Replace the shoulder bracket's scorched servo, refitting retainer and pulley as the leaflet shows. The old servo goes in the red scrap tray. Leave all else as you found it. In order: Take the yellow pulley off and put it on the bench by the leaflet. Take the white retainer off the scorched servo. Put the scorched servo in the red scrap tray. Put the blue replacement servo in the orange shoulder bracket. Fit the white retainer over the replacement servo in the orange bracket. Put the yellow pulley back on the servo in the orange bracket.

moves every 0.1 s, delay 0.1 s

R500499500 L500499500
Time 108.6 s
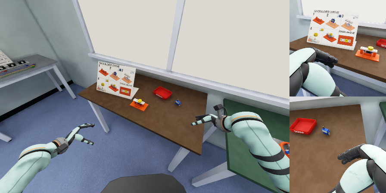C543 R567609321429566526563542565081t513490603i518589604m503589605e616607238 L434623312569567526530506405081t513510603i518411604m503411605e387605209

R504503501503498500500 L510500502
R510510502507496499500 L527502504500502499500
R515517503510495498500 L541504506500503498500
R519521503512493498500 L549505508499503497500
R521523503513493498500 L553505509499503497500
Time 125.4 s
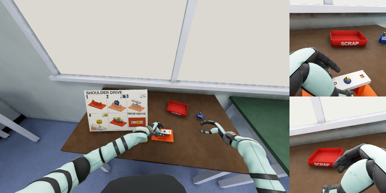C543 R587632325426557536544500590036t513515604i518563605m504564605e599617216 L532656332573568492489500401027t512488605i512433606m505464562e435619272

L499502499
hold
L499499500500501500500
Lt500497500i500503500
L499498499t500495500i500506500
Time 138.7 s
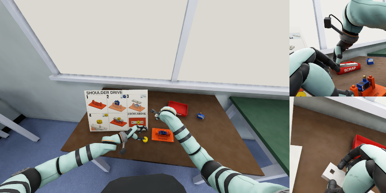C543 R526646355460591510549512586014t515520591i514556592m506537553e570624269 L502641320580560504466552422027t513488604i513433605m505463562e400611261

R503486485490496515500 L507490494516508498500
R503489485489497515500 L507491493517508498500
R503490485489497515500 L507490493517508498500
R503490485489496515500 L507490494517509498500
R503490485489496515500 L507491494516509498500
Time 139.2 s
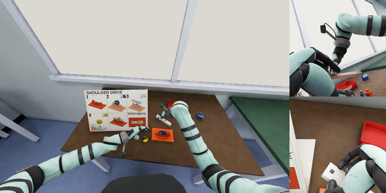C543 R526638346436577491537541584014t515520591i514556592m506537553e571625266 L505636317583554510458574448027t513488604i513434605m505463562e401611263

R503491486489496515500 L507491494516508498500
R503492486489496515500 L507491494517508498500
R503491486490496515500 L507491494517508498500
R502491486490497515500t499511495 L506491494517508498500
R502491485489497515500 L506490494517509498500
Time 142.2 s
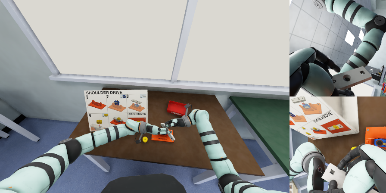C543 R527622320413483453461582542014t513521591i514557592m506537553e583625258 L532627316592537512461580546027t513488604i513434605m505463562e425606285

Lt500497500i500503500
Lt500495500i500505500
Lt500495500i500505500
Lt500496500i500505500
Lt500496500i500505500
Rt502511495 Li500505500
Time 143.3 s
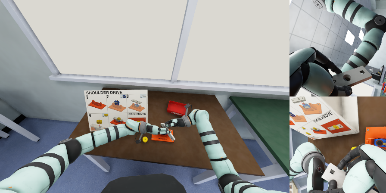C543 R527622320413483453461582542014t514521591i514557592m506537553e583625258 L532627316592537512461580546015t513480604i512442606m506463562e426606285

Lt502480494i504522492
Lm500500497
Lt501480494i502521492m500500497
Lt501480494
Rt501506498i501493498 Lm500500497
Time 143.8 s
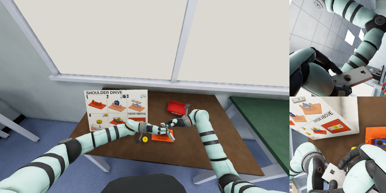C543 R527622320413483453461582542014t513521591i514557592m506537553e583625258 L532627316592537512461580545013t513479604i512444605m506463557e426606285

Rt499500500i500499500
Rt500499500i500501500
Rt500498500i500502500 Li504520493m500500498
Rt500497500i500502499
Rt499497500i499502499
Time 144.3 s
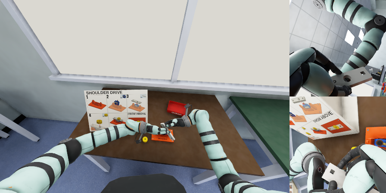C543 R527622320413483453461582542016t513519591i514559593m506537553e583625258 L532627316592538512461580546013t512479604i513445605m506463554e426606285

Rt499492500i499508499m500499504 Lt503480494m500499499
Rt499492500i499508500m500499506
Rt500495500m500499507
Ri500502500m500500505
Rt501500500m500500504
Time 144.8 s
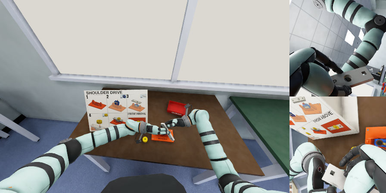C543 R527622320413483453461582542028t512511591i513567592m506536559e583625258 L532627316592537512461580546013t512479604i515445605m506462553e426606285

hold
hold
hold
R502499501t500497501i500503501 Lt504479494i501520493
R506499505
R512499510e503496510
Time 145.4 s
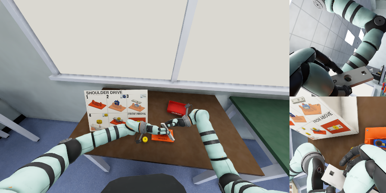C543 R528622321413483453462582542031t513509591i513569592m506536562e584625258 L532627316592537512461580546013t513479604i514444605m506462553e426606285

R518500512e505494512
R520501512
R518502510
R513501506
hold
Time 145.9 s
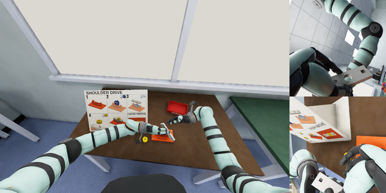C543 R538624327413483453461582542033t513508592i513570593m506536562e587621263 L532627316592538512461580545013t515479605i514444605m506462553e425606285

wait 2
R499499499
hold
Rt500499503i500503504m499500504
Rt502494509i501509510m499502518
Rt501488511i503514511m498519535
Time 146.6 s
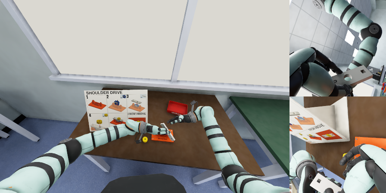C543 R539624328413483453461582542033t513507593i513571594m505536563e588621264 L532627316592537512461580546013t515479605i514444605m506462553e426606285

Rt501485508i504512507m498547537
Rt500488503i504508502m499545523
Rt499494500m500534506
Rm500516499
hold
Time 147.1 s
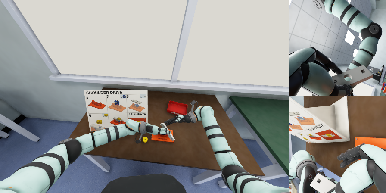C543 R539624328413483453461582542081t514490604i518588605m503583606e588621264 L532627316592537512461580546013t515479605i514444605m506462553e426606285

R499498499501500500500t499502501i500498501m500497500 L499499499499500500500
R500500499504500498500t499508501i500492500m500489500 L495500500496498500500
R501502500506501496500t500512501i500489500m500487500 L490500501492496501500
R501503501508502495500t500511500i500490499m500488500 L486500502488494501500
R500504501510502494500t500509500i500489500m500488500 L484501503486492501500
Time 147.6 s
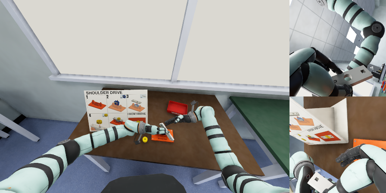C543 R539625328413488453464581546071t513496604i518579606m503579605e588621263 L529628316591539512459583539013t515479605i514444605m506462553e423607284

R500504500511501493500i500488500m500488500e491505496 L484502504485491501500
R501504500511501493500t500504498i500494500m500495500 L483502504485492501500
R502504500511502493500t500508500i500495500m500496500 L483502503484492501500
R502504501511502493500t500502500i500498500m500499500 L484502504484491502500
R501504501511502493500t500508499i500493499m500495499 L484502504485491502500t501480493
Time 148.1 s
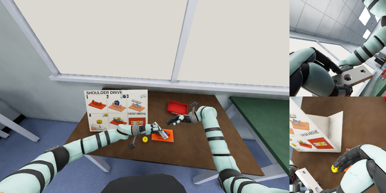C543 R540628329411509455476574563045t513508604i518566605m503566605e584624261 L521629319588545514453588507013t515479605i514444605m506462553e415609278

R501505500511502493500t500504500i500499500m500499500 L484501503485492501500
R501505500511502493500t500501500e486506493 L484502503484492501500
R500505500511502493500t500507500i500497500m500498500 L484502504485492501500
R499505500511502493500t500502500i500501500m501500500 L485502505485491502500
R499506500511502493500e492504491 L487503505484491502500
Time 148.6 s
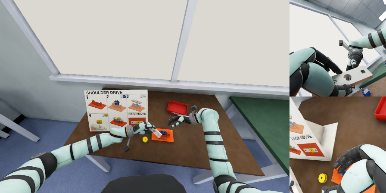C543 R541632330412529463488562578036t513514604i518562605m503563605e578627257 L512631322584553513452583473013t514479604i514444606m506462553e406609272

R499507500511501493500m500501500e498503489 L488504505485492501500
R498507499511501493500e501503488 L490504505485492501500
R497507499511502493500e501503486 L492505505484491502500
R496507499511502493500e501503486 L494506505484491502500
R496508499511502493500e501502486 L495506506485492502500
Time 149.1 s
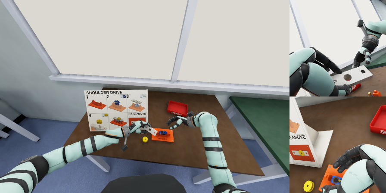C543 R540637331416548474498545589035t513515604i518563605m503563605e576628251 L506635325580559509456569442013t514479604i514444606m506462553e402608270

R495509499511502493500e501502485 L496507507485492502500
R494509499512502493500e501501485 L498507507485491502500
R494509499511502494500e501501485 L499507507485491502500
R494508498510502494500e501501486 L498506506485492502500
R494508498510502494500e497502487 L498506506485492501500
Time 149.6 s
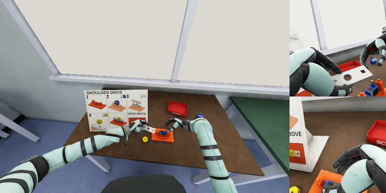C543 R538643332423563488506525597036t513515604i518563605m503563605e577629243 L504639329577564504465546419013t514479604i514444606m506462553e403608270

R494507498509501495500e498501488 L498507507485491502500
R494506499508501496500e503499491 L498507507485491502500
R495506499507501496500e500500491 L498507506485492502500
R496505499506501496500e495501492 L499507506486493502500
R497504499505501497500e497501493 L499505505489494501500
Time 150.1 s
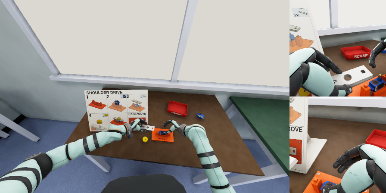C543 R535648332430571501509508599036t513515604i518563605m503563605e577629237 L503644333575566496478519404013t514479604i514444606m506462553e405607273

R497504498505501497500e501500494 L499504504491494501500
R498503498504501498500e504499496 L499503503492495501500
R498501499503501499500 L499502502493497501500
Re503499500 L499501501496498501500
hold
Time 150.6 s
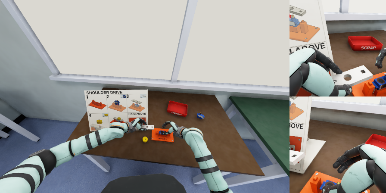C543 R534651332433574508511500599036t513515604i518563605m503563605e577629234 L503647335574566491487501401013t514479604i514444606m506462553e407607275

hold
hold
R500505498
R500511498500499499500
R500512499
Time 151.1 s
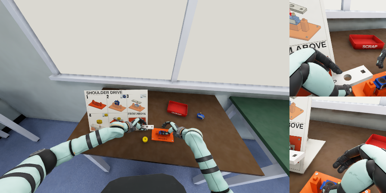C543 R534652332433574508512500599036t513515604i518563605m503563605e578629234 L502647335574567491488500401013t514479604i514444606m506462553e407607275

R501511499
R501509499
R501507499t500503500i500498500m500498500
R500505499t500505500i500495500m500495500 Lt500480494
R500504499
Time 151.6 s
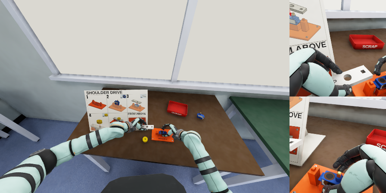C543 R534658332434575507511500599035t513516604i518563605m503563605e578629234 L502647335574567491488500401013t514479604i514444606m506462553e407607275

Rt500504500i500495500m500495500
Rt500504500i500496500m500496500
Rt500504500i500496500m500496500
Rt500504500i500496500m500498500
Rt500504500i500495500m500501500
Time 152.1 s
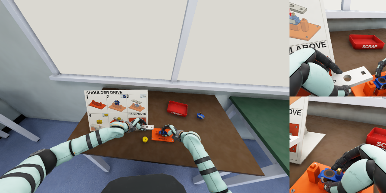C543 R534660332434575507511500599021t513522604i518556605m503557605e578629234 L502647335574567491488500401013t512479604i514444606m506462553e407607275

Rt500504500i500499500m500501500
Rt500503499i500498499m500498499
Rt501510497i500493498m500495499
Rt501516494i499488496m500493498 Lt503480494
Rt502516494i499487495m500492497
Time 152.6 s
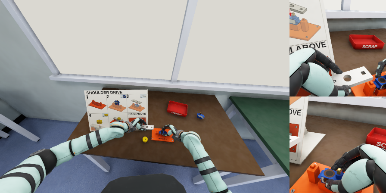C543 R534660332434575507511500599017t513526604i518554605m503556605e578629234 L502647335574567491488500401013t512479604i514444606m506462553e407607275

R500498499t502516494i499487495m500492497
R500493498
R500487498t501516495i500487496
R500479499
R500472500
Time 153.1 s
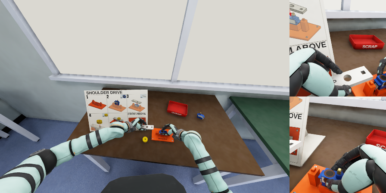C543 R534656332434575507511500599015t513526604i517553605m503554605e578629234 L502647335574567491488500401013t513479604i514444606m506462553e407607275

R504467506500502500500
R508467515500503500500
R516478528500506500500t502517494m501495499e500499526
R524491539500508500500e499498530
R527497544500509500500
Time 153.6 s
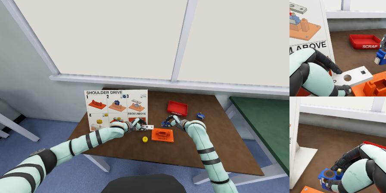C543 R539643341435575512518500598015t512526604i518553605m504554605e579629241 L502647336574567491488500401013t513479604i514444606m506462553e407607276

R527499545501510500500
R527498545501511500500
R527498544501510499500
R525498542500510499500 L500498499
R524498540500510499500 Lt503480494
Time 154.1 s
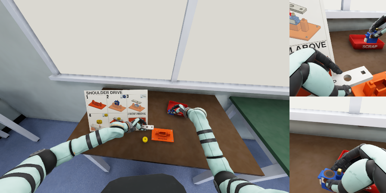C543 R554643366437574523535500594015t512526604i518553605m504554605e580625260 L502647335574567491488500401013t513479604i514444606m506462553e407607275

R522499536501509499500
R520499533501508499500
R518499529501507499500
R516501525501506499500
R512506520500505499500
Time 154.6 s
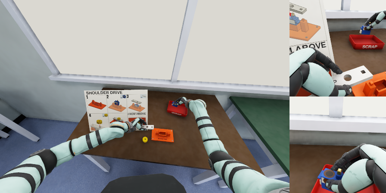C543 R566643385441575532548500588015t512526604i518553605m504554605e580618276 L503647335574567491488500401013t514479604i514444606m506462553e407607275

R509510514500504499500
R505512507
R501512501
R500507499t503517494
hold
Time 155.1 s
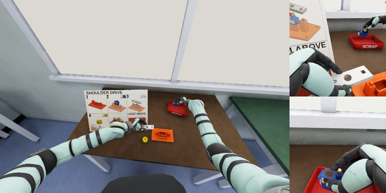C543 R569649391443575534551500586015t512526604i518553605m504554605e579614282 L503647335574567491488500401013t514479604i514444606m506462553e407607275

hold
R500505498
R499511499
R499513499
R500512499
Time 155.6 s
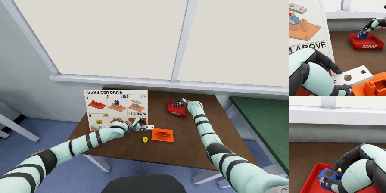C543 R569653391443575534551499586015t513526604i518553605m504554605e579614282 L502647335574567491488500401013t514479604i514444606m506462553e407607275

R500510499499500499500
R500509499
R499507499
R499505499t502513496i500491497m500496498
R500504499t501504499i500497499m500499499
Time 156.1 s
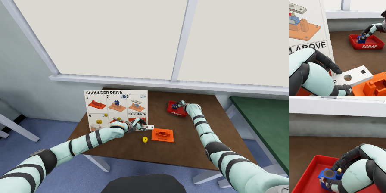C543 R569659391444576534551500586015t513526604i518553605m504554605e578613283 L503647335574567491488500401013t514479604i514444606m506462553e407607275

R500502499t500499500i500501500m500501500
Rt500499500i500501500m500501500
Rt500499500i500502500m500502500
Rt500498500i500502500m500503500
Rt500494500i500505500m500505500
Rt500492500i500507500m500507500
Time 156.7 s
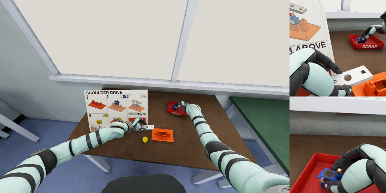C543 R569661391444576534551500586020t513523604i518556605m504557605e578613284 L503647335574567491488500401013t514479604i514444606m506462553e407607275

Ri500506500
hold
hold
R500489498
R500479498
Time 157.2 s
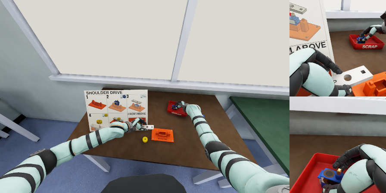C543 R569661391444576534551500586035t513516604i518563605m504563605e578613284 L503647335574567491488500401013t514479604i514444606m506462553e407607275

R502471498499500498500
R505468496497500495500
R511478493494500491500
R516491491492500487500m499500500
R518496491491500486500
